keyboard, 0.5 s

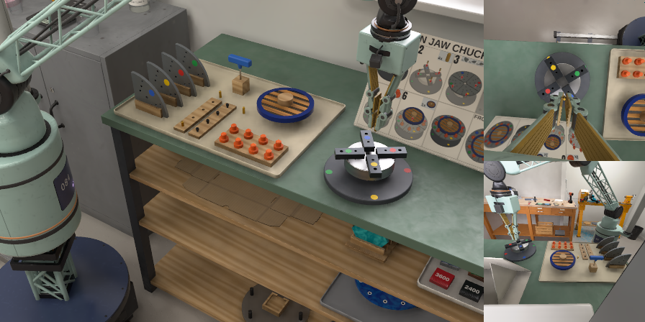R 310 866 1252, -2 100 1, -77 -2 64, 6. Base. Camera 1025, -2 62 78, 100 4 0

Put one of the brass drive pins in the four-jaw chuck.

> d49 f23 s27 e1 x6
